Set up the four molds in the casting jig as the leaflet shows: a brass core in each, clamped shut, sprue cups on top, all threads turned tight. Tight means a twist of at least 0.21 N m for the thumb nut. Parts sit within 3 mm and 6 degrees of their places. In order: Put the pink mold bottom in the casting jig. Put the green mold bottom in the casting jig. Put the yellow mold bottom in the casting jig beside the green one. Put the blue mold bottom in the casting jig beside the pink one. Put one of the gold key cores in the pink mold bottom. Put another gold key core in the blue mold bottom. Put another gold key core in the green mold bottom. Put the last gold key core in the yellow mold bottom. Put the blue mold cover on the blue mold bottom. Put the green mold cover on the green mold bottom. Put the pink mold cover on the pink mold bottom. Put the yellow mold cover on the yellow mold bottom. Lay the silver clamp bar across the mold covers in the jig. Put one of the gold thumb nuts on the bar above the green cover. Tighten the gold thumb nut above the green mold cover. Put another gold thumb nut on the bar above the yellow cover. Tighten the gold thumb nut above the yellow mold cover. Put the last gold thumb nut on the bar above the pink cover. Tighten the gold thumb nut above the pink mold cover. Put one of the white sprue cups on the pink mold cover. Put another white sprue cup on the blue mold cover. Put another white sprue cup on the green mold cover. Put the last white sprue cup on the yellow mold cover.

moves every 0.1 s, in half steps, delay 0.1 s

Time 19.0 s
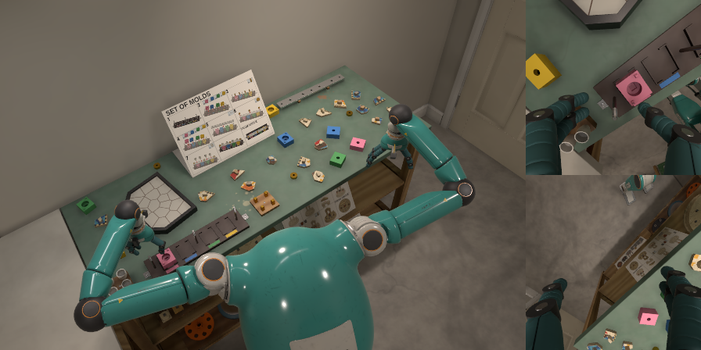C549 R594793511500600500402500520126t500425646i512574647m488574647e634768457 L379807437499600502600501503068t500544646i512458646m488458646e372758362

L449498492500428500500e503506493
L449498492500428500500e503502495
L449498492500428498500e503496495
L449496492500428498500e502496498
L449496492500428500500e500498500
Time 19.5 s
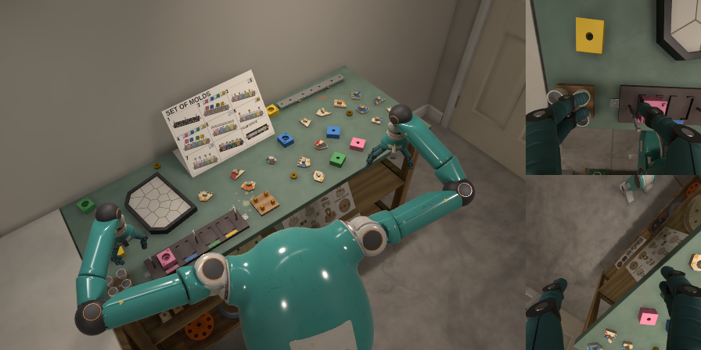C549 R594793511500600500402500520126t500425646i512574647m488574647e634768457 L365806435500600501575500567068t500544646i512458646m488458646e373758360

L450500494500428500500e500498500
L450498494500428500500e499496504
L449498492498430500500e499496504
L449498492498428500500e497496507
L449498492500428500500e496496511
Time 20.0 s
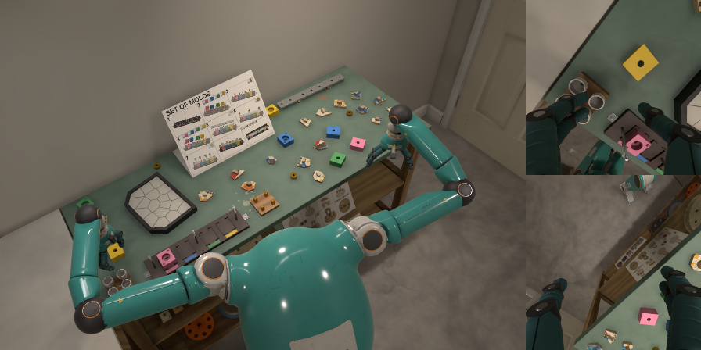C549 R594793511500600500402500520126t500425646i512574647m488574647e634768457 L350806432500600500515500599068t500544646i512458646m488458646e372757361

L450498494500432500500
L452498493500456500500
L456496492500484500500
L473498495
hold
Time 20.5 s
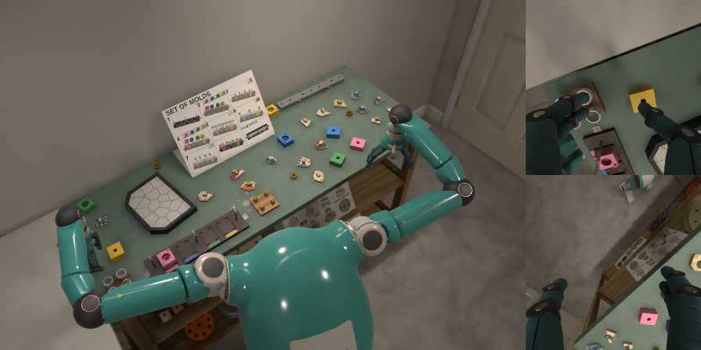C549 R594793511500600500402500520126t500425646i512574647m488574647e634768457 L339805431500600500481500598068t500544646i512458646m488458646e372756364

hold
hold
B500502497
B499507489
B498515478
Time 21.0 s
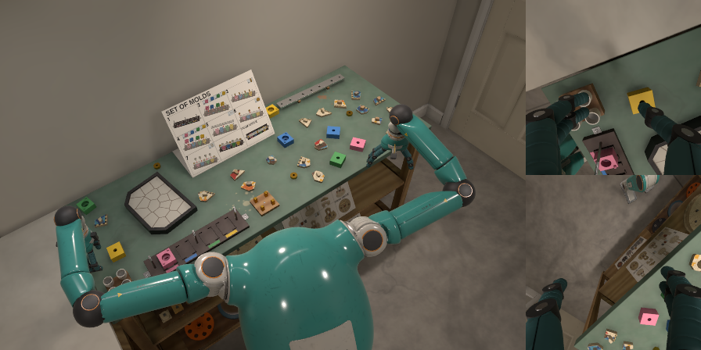C549 R595793510500600500402500521126t500425646i512574647m488574647e633768454 L338805433500600500483500598068t500544646i512458646m488458646e370756365

B497523468
B497528461
B497530456
B496531454
B496529457
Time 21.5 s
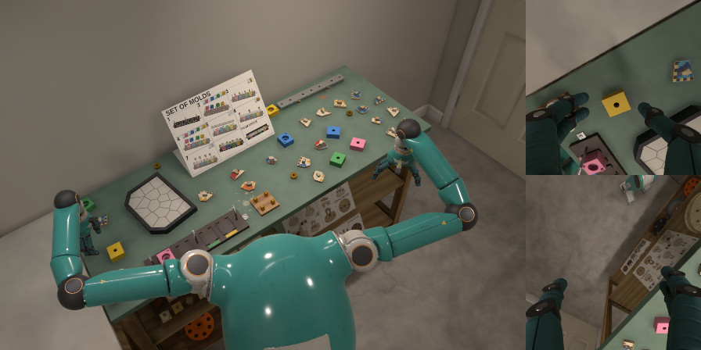C549 R597793489500600500406500535126t500425646i512574647m488574647e627768429 L332805452500600500498500600068t500544646i512458646m488458646e354756380

B497525463
B498519472
B499512482
B499505492
B498505492
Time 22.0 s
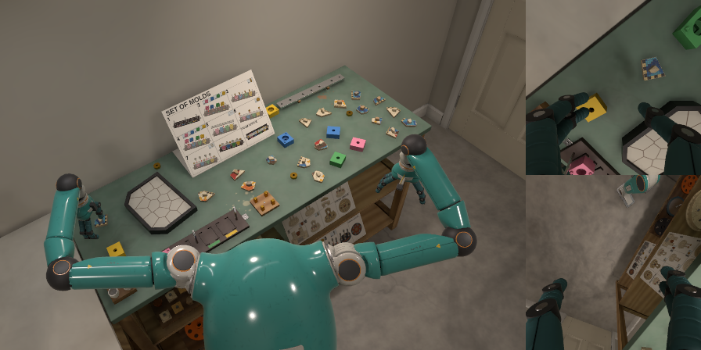C549 R597793476500600500410500544126t500425646i512574647m488574647e622768413 L330806464500600500507500600068t500544646i512458646m488458646e345756391

B495511481
B492520467
B490527458
B488530452
B488531451
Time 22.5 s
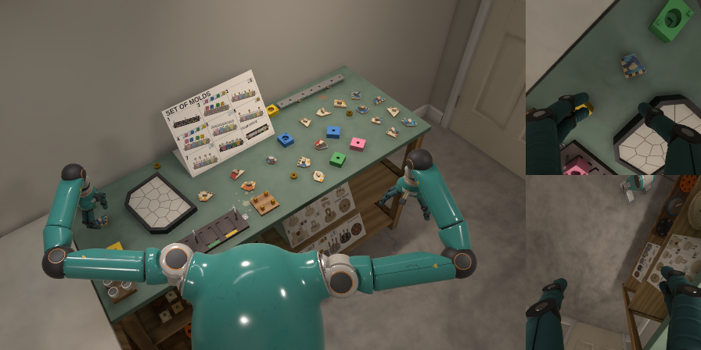C549 R597793456500600500417500555126t500425646i512574647m488574647e614768390 L331805478500600500520500598068t500544646i512458646m488458646e336756403

B489529454
B491524461
B493517471
B496510483
hold
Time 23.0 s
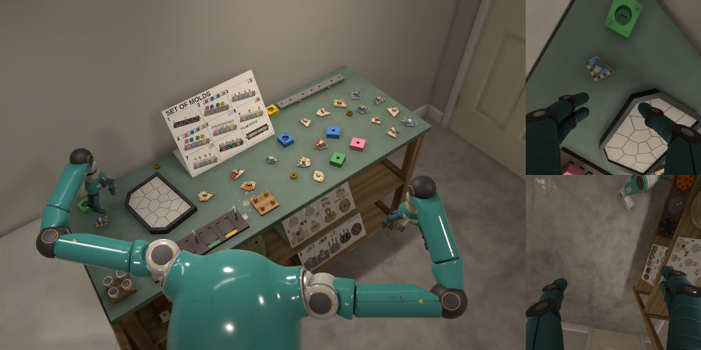C549 R594793435500600500425500566126t500425646i512574647m488574647e602768368 L333806492500600500533500595068t500544646i512458646m488458646e328756418

hold
hold
hold
hold
hold
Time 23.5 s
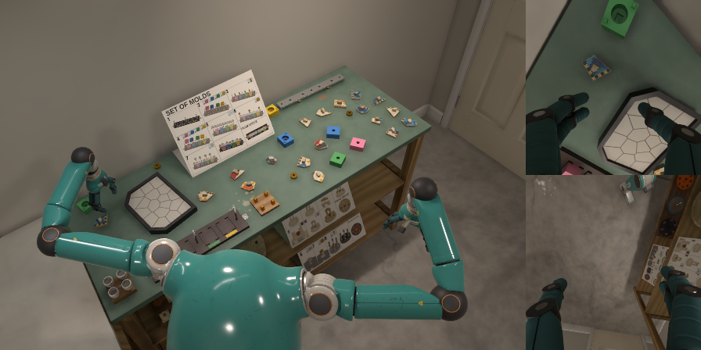C549 R595793435500600500424500566126t500425646i512574647m488574647e602768368 L333805492500600500532500595068t500544646i512458646m488458646e329756418

hold
hold
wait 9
L521492494t500496500i500503500m500503500
L547484489500498500500t500495499i500504500m500504500
L576474483500488500500t500497500i500503500m500503500
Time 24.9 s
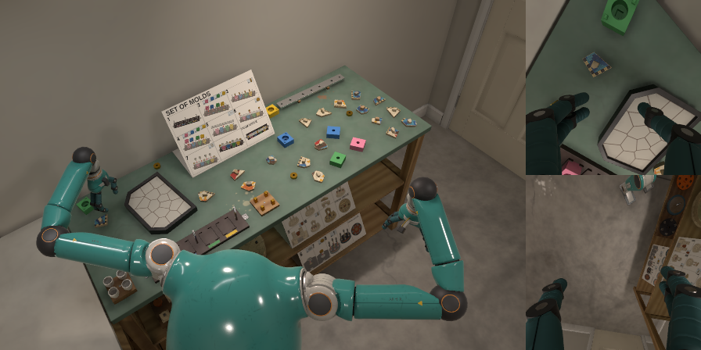C549 R595793435500600500425500566126t500425646i512574647m488574647e602768368 L338804491500600500532500595064t500541646i512460646m488460646e328756417

L599468476500476500500t500494499i500505500m500505500
L613464472500470500500t500500501i500501500m500501500e500502512
L613462472498468498500t500501500
L609464474498468498500t500502500
L596470479500470498500t500501500i500499500m500499500
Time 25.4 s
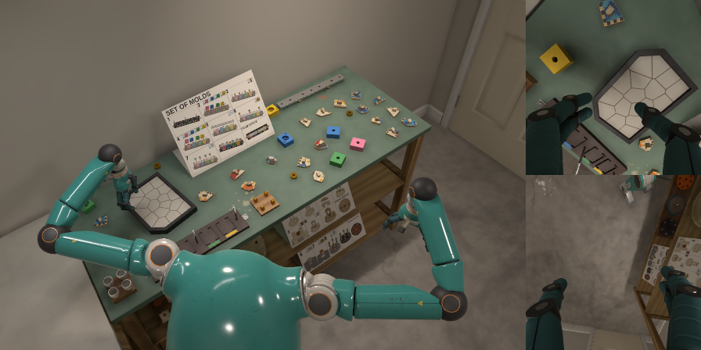C549 R595793435500600500425500566126t500425646i512574647m488574647e602768368 L367794483499600500505500600060t500539645i512462646m488462646e329754422

L563480488500476498500
L522492498498482498500
L470508512498480498500
L427522523500476498500
L404532529502472500500e492512469
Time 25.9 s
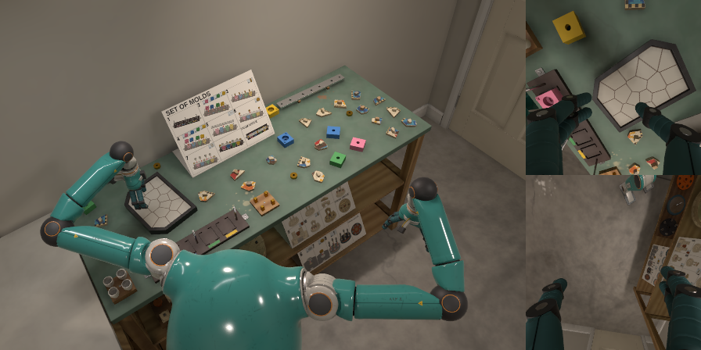C549 R595793435500600500425500566126t500425646i512574647m488574647e602768368 L367794484500600500483500599061t500540646i512462646m488462646e330754422

L392536532500468500500e495508476
L389536534500466500500e497504486
L387536535500466502500e499502496
L385536535502466502500e501498506
L389536534500466502500e503498518
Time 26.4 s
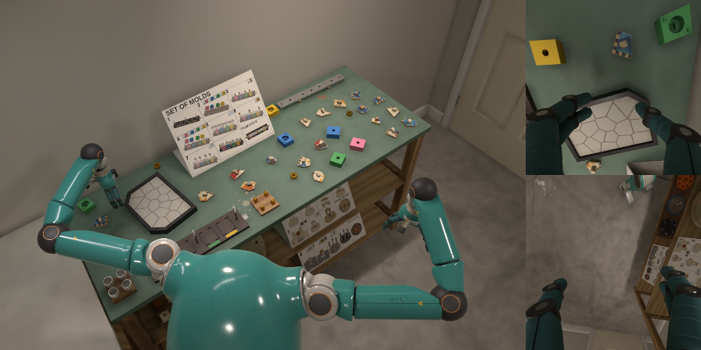C549 R595793435500600500425500566126t500425646i512574647m488574647e602768368 L337804494501600500453501588061t500540646i512462646m488462646e329755420

L387536535500466502500e504502532
L387536535502466502500
L389536534502466502500
L394534533500470502500
L420526526500482502500
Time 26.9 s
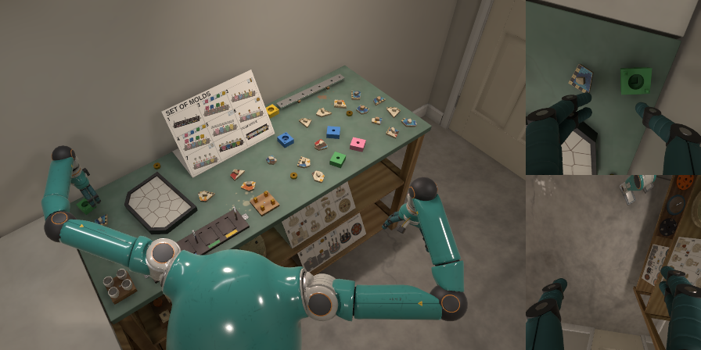C549 R595793435500600500425500566126t500425646i512574647m488574647e602768368 L306814503501600499428501569061t500540646i512462646m488462646e332755433

L445518519502492502500
L472510512
hold
hold
L500500500
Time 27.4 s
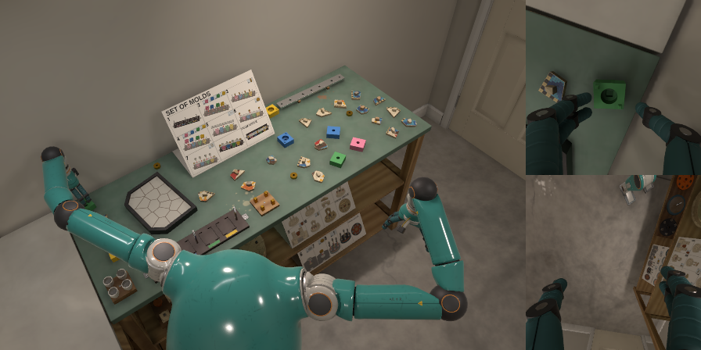C549 R595793435500600500425500566126t500425646i512574647m488574647e602768368 L298816505500600500425500566061t500540646i512462646m488462646e334756440

hold
L501510496
L504524489
L504536489
L503542493500498500500
L502538498
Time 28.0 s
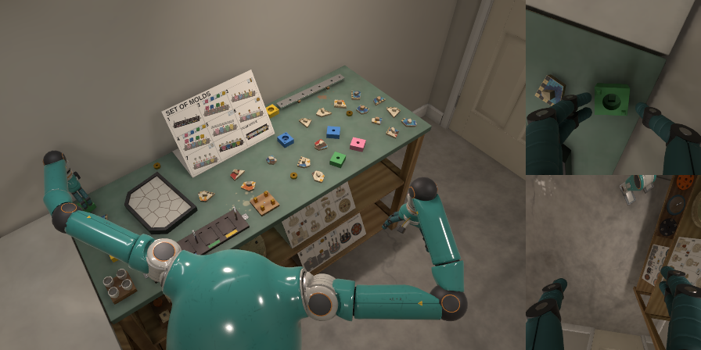C549 R595793435500600500425500566126t500425646i512574647m488574647e602768368 L299822503500600500425500566061t500540646i512462646m488462646e333756437

L502530500
L500516500
hold
L500500500
hold
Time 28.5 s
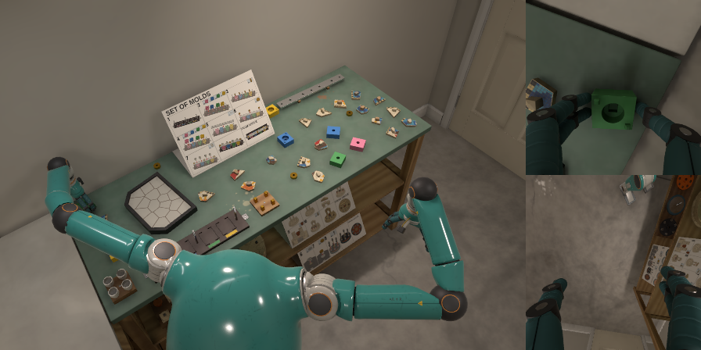C549 R595793435500600500425500566126t500425646i512574647m488574647e602768368 L299828503500600500425500566061t500540646i512462646m488462646e333757438

Lt500496500i500504500m500504500
Lt500488500i500512500m500512500
Lt500488500
Lt500498500i500501500m500501500
Lt500489497i500507498m500507498
Lt500478493i500515496m500515496
Lt500473491i500520495m500520495
L500500500t500475492
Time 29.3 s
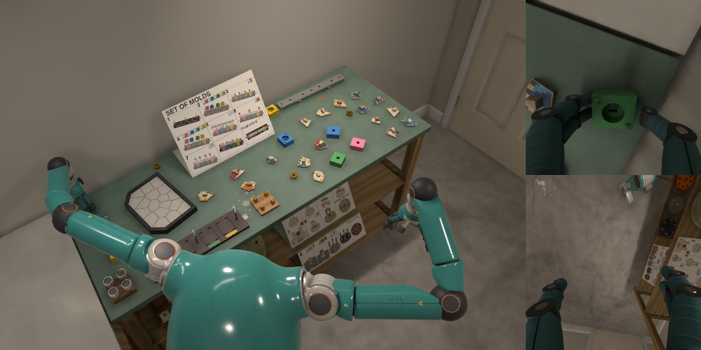C549 R595793435500600500425500566126t500425646i512574647m488574647e602768368 L299828503500600500425500566050t500534645i512466647m488466646e333757437

Lt500474492i500522495m500522495
hold
Lt500474492
L500496500
L500478500
L504456499500502500500
L524446499500508500500
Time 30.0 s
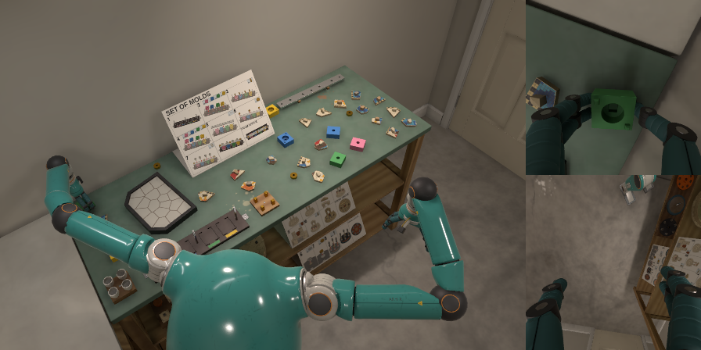C549 R595793435500600500425500566126t500425646i512574647m488574647e602768368 L299823503500600500425500566050t500533645i512466647m488466646e333756437

L549448499500518500500
L581458498500526500500
L608472499498532500500
L620480499498534500500
L620484499500534500500e495504487
